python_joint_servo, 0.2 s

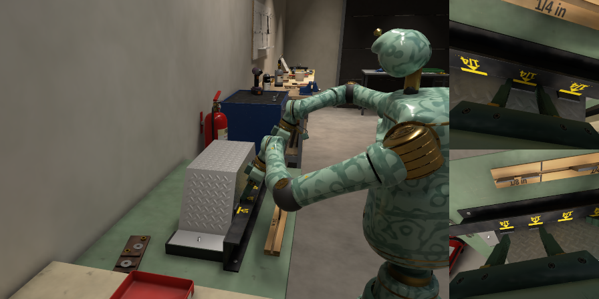R joints 107 56 -105 112 94 -74 67, 536 -250 197, 40 9 -91, -25 97 -1, 60. L joints 67 5 -69 83 69 -117 114, 561 -3 116, 44 7 -89, -17 99 -1, 48. Torso joints 313. Base. Camera 152 1106 667, 38 -87 -31, -92 -40 0
right.servo_j([1.859, 0.983, -1.839, 1.960, 1.638, -1.300, 1.170])
right.gripper.move(0.060)
left.servo_j([1.162, 0.079, -1.198, 1.454, 1.205, -2.050, 1.994])
left.gripper.move(0.048)
torso.move(0.313)
base.move(0.000, 0.000, 0.000)

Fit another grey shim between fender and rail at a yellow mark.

left.servo_j([1.163, 0.078, -1.197, 1.451, 1.205, -2.050, 1.992])
left.gripper.move(0.062)
